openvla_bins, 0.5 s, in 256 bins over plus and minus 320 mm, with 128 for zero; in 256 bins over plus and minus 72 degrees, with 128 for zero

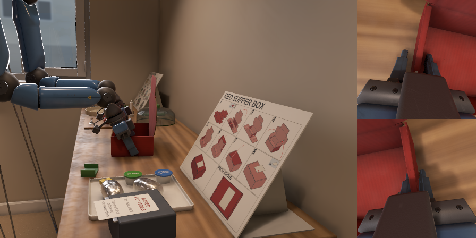R -168 119 1121, 41 88 25, 16 20 -97, 14. L -211 62 1345, 44 86 25, 17 19 -97, 36. Base. Camera 359, 4 -98 -19

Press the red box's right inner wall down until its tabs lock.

127 117 126 128 128 128 97 128 119 126 128 128 128 98 128 128 128
